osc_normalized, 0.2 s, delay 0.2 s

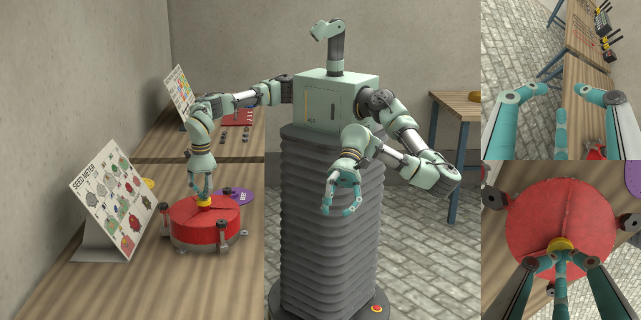R 614 -108 151, 0 0 -100, -76 64 0, 0, tips 0 -6 148, 7 4 148, -7 4 148. L 561 359 235, 79 21 -58, 61 -11 79, 48, tips 0 32 147, 28 -16 147, -28 -15 147. Base. Camera 1579 995 844, -67 -65 -37, -69 73 -3

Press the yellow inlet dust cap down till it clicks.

[0.000, 0.001, -0.027, 0.000, 0.000, 0.000, 0.49, 0.000, 0.118, -0.096, -0.136, -0.078, -0.153, 0.137, -0.077, -0.150, 0.000, 0.000, 0.000, 0.000, 0.000, 0.000, 0.32, 0.000, 0.000, 0.000, 0.000, 0.000, 0.000, 0.000, 0.000, 0.000, 0.000, 0.000, 0.000]
